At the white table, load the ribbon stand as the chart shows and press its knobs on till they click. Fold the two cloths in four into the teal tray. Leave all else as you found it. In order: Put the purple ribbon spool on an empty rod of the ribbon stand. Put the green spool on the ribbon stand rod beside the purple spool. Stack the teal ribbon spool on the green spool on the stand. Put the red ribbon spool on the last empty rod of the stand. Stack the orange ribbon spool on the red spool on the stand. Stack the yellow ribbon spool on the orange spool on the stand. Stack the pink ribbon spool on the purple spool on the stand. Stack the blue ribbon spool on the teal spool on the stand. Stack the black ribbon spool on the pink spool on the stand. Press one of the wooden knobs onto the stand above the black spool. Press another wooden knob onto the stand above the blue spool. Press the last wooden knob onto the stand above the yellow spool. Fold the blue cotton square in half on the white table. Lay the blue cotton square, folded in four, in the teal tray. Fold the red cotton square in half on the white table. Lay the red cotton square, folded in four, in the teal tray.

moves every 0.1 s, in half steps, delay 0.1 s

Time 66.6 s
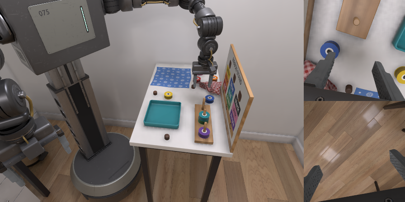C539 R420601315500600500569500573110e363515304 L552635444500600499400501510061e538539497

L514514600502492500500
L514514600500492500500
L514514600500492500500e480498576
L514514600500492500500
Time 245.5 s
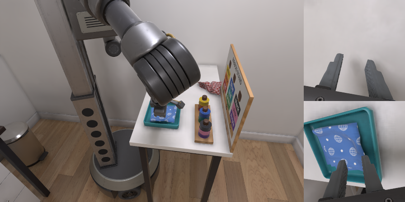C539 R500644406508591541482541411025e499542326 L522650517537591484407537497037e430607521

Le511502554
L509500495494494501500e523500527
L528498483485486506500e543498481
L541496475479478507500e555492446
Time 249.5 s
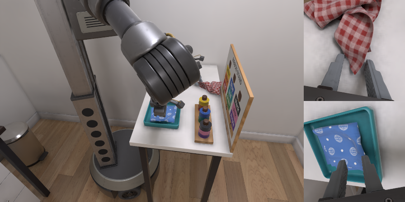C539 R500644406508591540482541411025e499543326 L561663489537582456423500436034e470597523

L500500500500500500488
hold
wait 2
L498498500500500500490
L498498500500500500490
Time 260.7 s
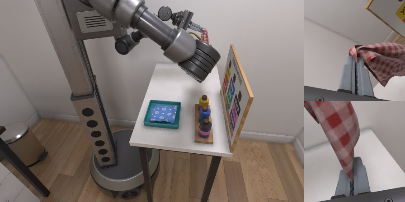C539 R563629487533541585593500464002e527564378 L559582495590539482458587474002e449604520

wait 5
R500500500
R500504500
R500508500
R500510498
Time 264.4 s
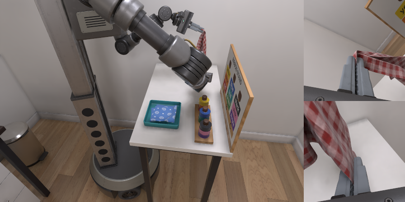C539 R564642484533540585593500464002e523572382 L559582495590539482457587474002e449604520

hold
hold
hold
hold
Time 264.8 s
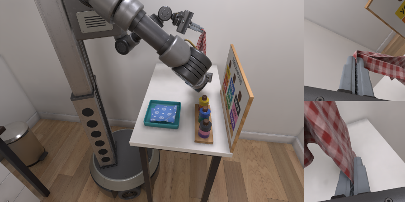C539 R564642484533540585593500464002e523572382 L559582495590539482457587474002e449604520

hold
hold
hold
hold
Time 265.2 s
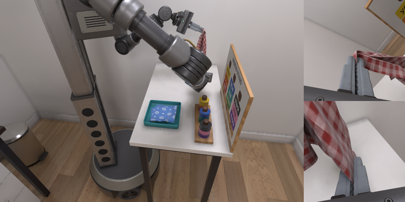C539 R564642484533540585593500464002e523572382 L559582495590539482457587474002e449604520

hold
hold
hold
hold
hold
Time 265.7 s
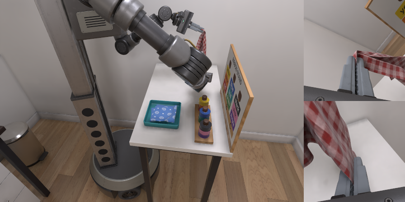C539 R564642484533540585593500464002e523572382 L559582495590539482457587474002e449604520

hold
hold
hold
hold
R500502500500500500523
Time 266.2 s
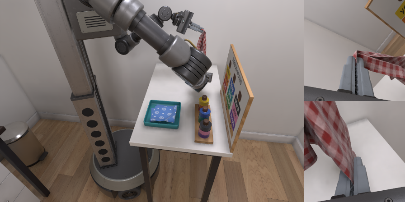C539 R564642484533540585593500464002e523572382 L559582495590539482457587474002e449604520

hold
hold
hold
hold
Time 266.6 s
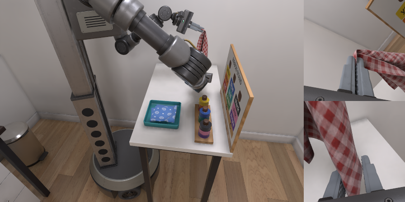C539 R564643484533540585593500464025e523572382 L559582495590539482458587474002e449604520

hold
R499496496500500500515
R496494487
R491490477
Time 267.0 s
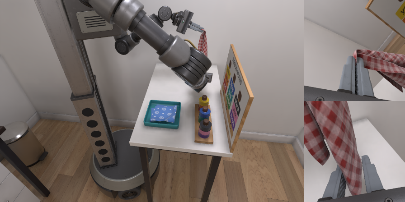C539 R564643484533540585593500464025e523572382 L559582495590539482458587474002e449604520

R488484468e504480466
R483480460502500498508
R476476453504500499500
R466474449508500497500
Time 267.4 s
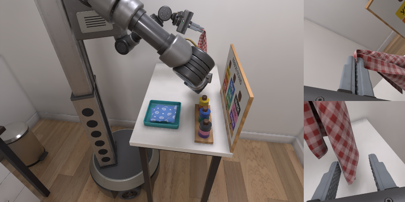C539 R562639478534540585593500464048e523569375 L559582495590539482458587474002e449604520

R460472453515502494500
R455474454517502492495
R455472456519502492500
R461474459517502494493
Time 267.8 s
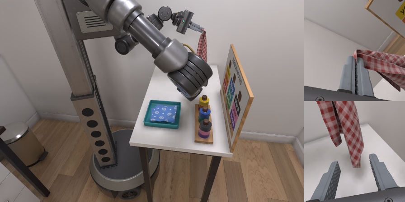C539 R554634468536531588593499463048e517568363 L559582495590539482458587474002e449604520

R464478465515502494500
R473482474513502496500
R480488481508502497500
R487492488506500499500
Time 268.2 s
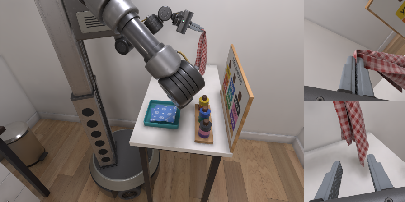C539 R546629460538520590592500461041e510570355 L559582495590539482458587474002e449604520

R495496493
hold
hold
R500500502
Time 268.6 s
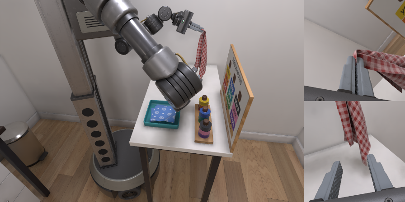C539 R545628458539518591592500461041e509570353 L559582495590539482458587474002e449604520

hold
hold
R498500502
hold
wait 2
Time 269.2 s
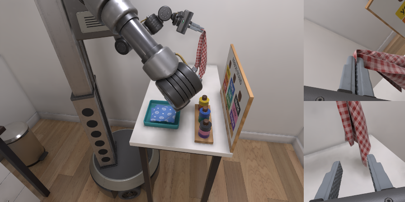C539 R544628459539518591592500461041e509570354 L559582495590539482458587474002e449604520

R501500506500504500478
R500502514500506500500
R501502522500510500500
R502502529500512500500
R502504534500516500500
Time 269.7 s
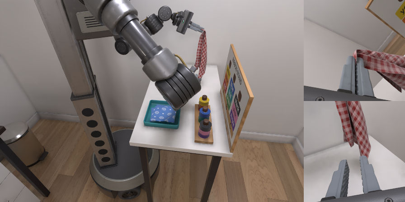C539 R545628461542518589590500457019e508572355 L559582495590539482458587474002e449604520

R501506540500520500500
R501506542500520498500
R501506542500520500500e490536549
R507506543500518500500
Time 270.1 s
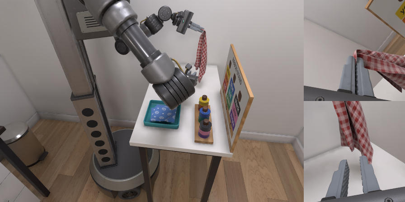C539 R545630469553517583584500446019e506579363 L559582495590539482458587474002e449604520

R511506542500516500500
R519508541
R524508537498504500500
R528506536
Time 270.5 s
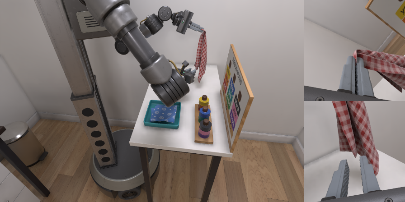C539 R547631478562517577578500437019e505585373 L559582495590539482458587474002e449604520

R528508534
R524508531
R519506525500500500500
R514502518
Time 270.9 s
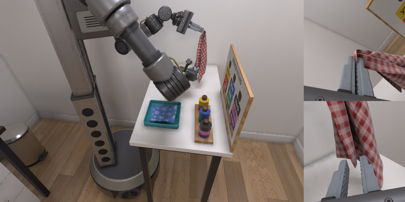C539 R553633485562518576577499437019e507586381 L559582495590539482458587474002e449604520

R510502513
R507502507
R502500502
hold
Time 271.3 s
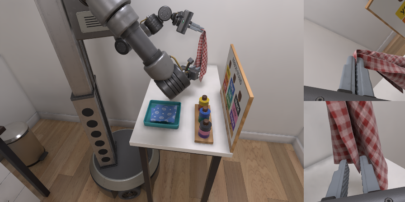C539 R556633488562517576577500437019e507587384 L559582495590539482458587474002e449604520

hold
R500500500500500500481
hold
R500500500
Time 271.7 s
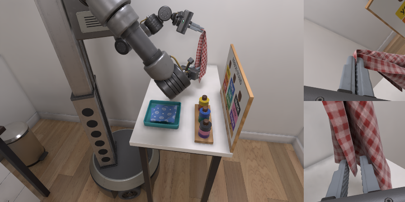C539 R556633488562517576577500437019e507587384 L559582495590539482458587474002e449604520

hold
hold
hold
hold
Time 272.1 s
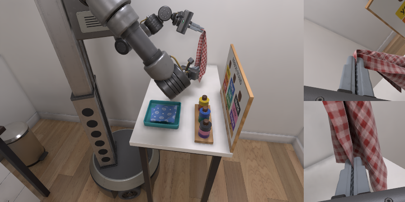C539 R556633488562517576577500437002e507587384 L559582495590539482458587474002e449604520

hold
hold
hold
hold
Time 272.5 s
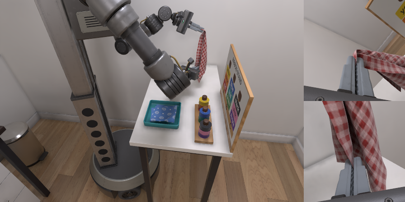C539 R556633488562517576577500437002e507587384 L559582495590539482458587474002e449604520

R500500498
hold
hold
hold
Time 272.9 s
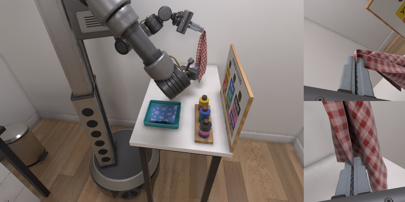C539 R556633488562517576577500437002e507587384 L559582495590539482458587474002e449604520

hold
hold
hold
R493496493498498500500 L494500501498500500500
R486492486494496501500 L489500505e495504507
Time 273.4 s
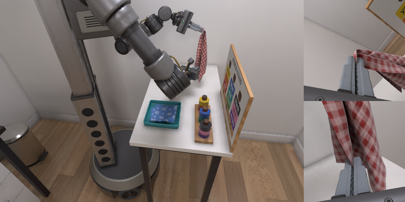C539 R556633488562517576577500437002e507587384 L559582495590539482458587474002e449604520

R482490482492496501500 L487500506e493504505
R480488479492494501500 L485498506500498500500e492502501
R479486477490494501500 L483500506498498500500e488500499
R477484475488492502500 L483502508498498502500e484502498
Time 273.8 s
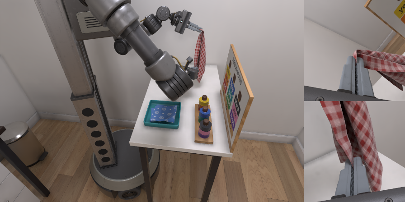C539 R552631485560522577579497439002e509584378 L557582496590539482458586473002e447605521

R475482477488492502500 L481502510498498502500e482502498
R475482477488492500500 L481502510498498500500e482502500
R473482476488492500500 L479504509498498500500e478504499
R473480474486492502500 L479504509498498500500e478504499
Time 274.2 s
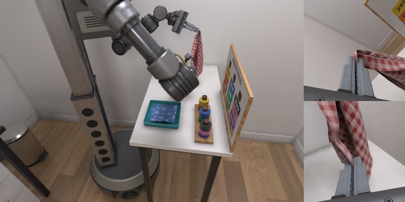C539 R547628479556529578582493444002e511578370 L553582498590539483457586471002e443606521

R473476474486492502500 L477506509498498502500e476502501
R471478476486490502500 L477508509498498502500e475502503
R472478478486490502500 L476510511498496500500e473504505
R472476478486490502500 L476510511498496500500e471504504
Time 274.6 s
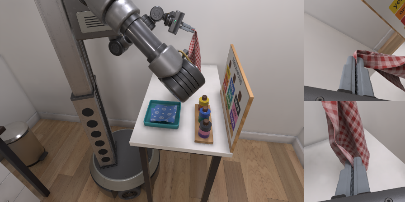C539 R541623474551538577586488450002e514572362 L548583500590540484457585469002e438606522

R472476480486490502500 L476512511e471504508
R470478480484490502500 L476514511498498502500e468502512
R472478482484492502500 L476514511496498501500e470502516
R474476485486492502500 L476514511e469502518
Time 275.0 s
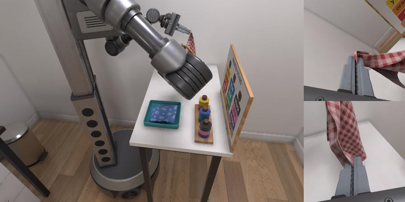C539 R535619469545548576589485457002e516565357 L543586502590540485457584467002e432607524

R474478485486490502500 L476516511498498500500e469502520
R475478487486490502500 L477518509498496500500e469500522
R475480489485492504500 L477518509e469498520
R477482491485492504500 L477520509498498502500e469500520
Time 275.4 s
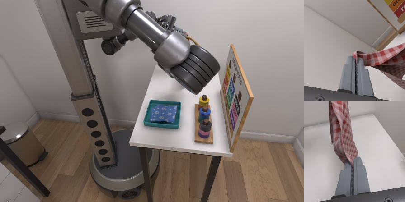C539 R530614466539556573592482465002e519558354 L538589504591540486458583464002e425607528

R479482493486492502500 L479518509e471498523
R478482495486492502500 L481518510498498500500
R480482498488492502500 L481520508498498500500
R482484498488492502500 L481520508498498502500
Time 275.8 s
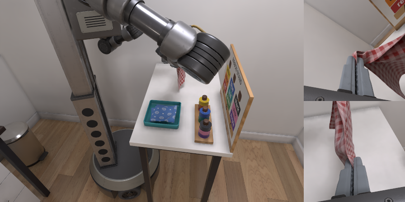C539 R525610465534564568594480472002e524550355 L533593506591540486458583463002e419607532

R482488498488492500500 L483518508
R484488498490494501500 L485518506498498500500
R488490499492496503500 L487518506
R490492501492496503500 L489512505498498500500
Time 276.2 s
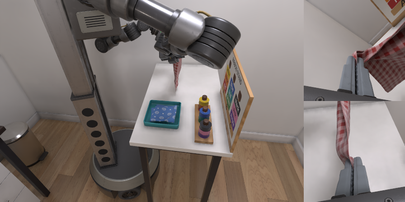C539 R521607464530570565595479478002e530543360 L530597508590541487458582461002e414606536

R494496501 L492508503
R498498502498498500500
L500500500
hold
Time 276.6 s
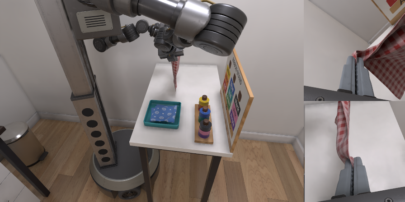C539 R520606464528573563596479481002e534538364 L528599509591541487458582460002e411606538

hold
R500500500
hold
hold
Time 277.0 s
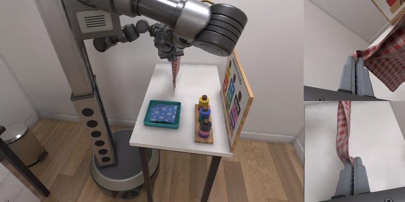C539 R520606464528573563596479481002e534538364 L528599508591541487458582460002e411606538

hold
hold
hold
hold
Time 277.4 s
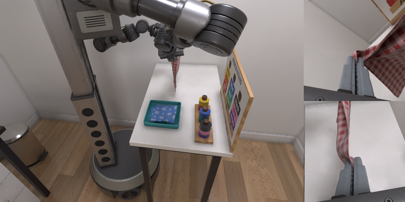C539 R520606464528573563596479481002e534538364 L528599508591541487458582460002e411606538

hold
hold
hold
hold
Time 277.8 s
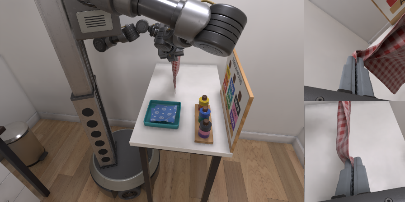C539 R520606464528573563596479481002e534538364 L528599509591541487458582460002e411606538

hold
hold
hold
hold
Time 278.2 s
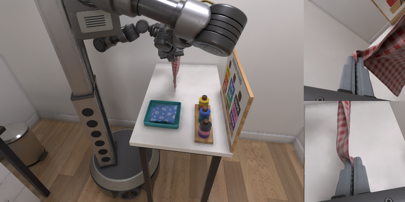C539 R520606464528573563596479481002e534538364 L528599508591541487458582460002e411606538

hold
hold
hold
R500510498498500500500 L500512500
R500518498496500500500e504502513 L502524500
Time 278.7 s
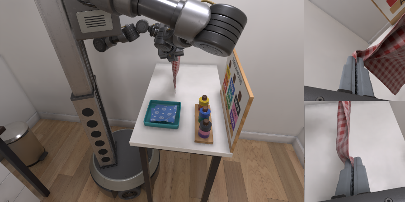C539 R520606464528573563596479481002e534538364 L528599508591541487458582460002e411606538

R500524498494500499500e508500517 L502532500
R502526498492502499500e508504517 L504532500
R506526497492502499500 L506532499
R511526493492502499500 L510532497
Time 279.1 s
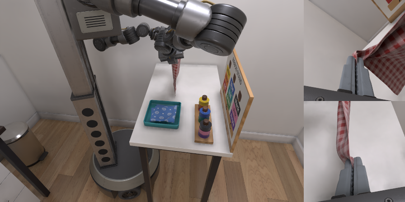C539 R520610464529575560596478481002e535539366 L529605509591540487458582460002e410605541

R519526492492502499500 L519530496500502504500
R525524493490502499500 L525528495499502506500
R533524492490502497500 L531528496499500508500
R537524491490502497500 L537526495499500508500
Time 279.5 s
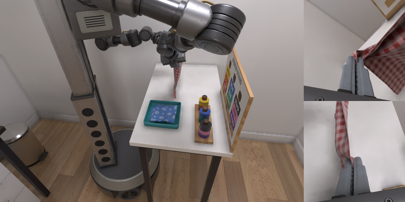C539 R524616462531578555595476481002e536539369 L532612508590542487456581460002e414605543

R538524489490502497500 L539524491497502508500
R540522489488502497500 L539524491497502508500
R542524489488502497500 L539526493497502508500
R542524489490502497500 L541526493499502508500
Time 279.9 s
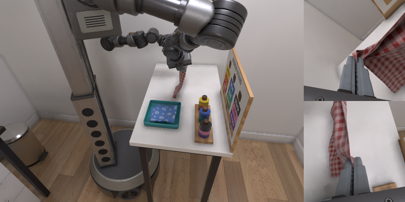C539 R532621460533581548594473481002e538537372 L540617506587547485451577460002e423606543

R539526491490502497500e508492517 L541526493499500508500
R540526489490504497500 L539526491499500508500
R542526489490504497500 L539528491497500508500e544498500
R542528489490504497500 L539530491497502508500
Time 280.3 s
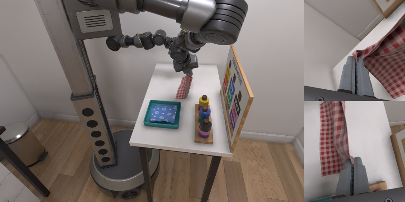C539 R541626458536584542593469481002e539535376 L549623505584552485447574459002e432606542

R539528491488502497500 L539530493497502508500
R539526491488502497500 L539528493497502508500
R540526489490504497500 L539526493499500508500
R537526491492504497500 L537526493499500508500
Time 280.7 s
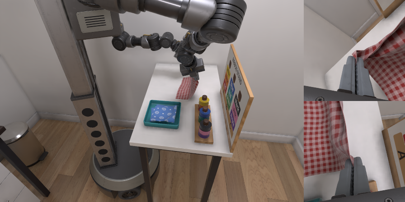C539 R550632456538586534592466482002e540536379 L558630503581556483442570458002e441606541

R538526489490502497500 L537528493499500508500
R537526491490502497500 L535526492497500508500
R535526492492504497500 L535524494497500508500
R533524492492504497500 L533524494497500508500
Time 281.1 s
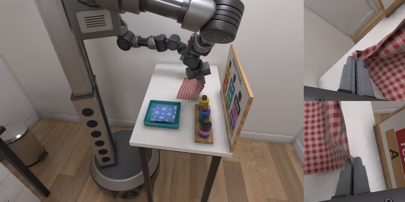C539 R558638453541587528591463482002e541538383 L566635501578560482439566457002e450604537

R532522490492502497500 L531524494497500508500
R529522492492502497500 L531522494497500506500e539488493
R529522492494502497500 L529520494497500506500
R529520494494502497500 L527518495497500506500
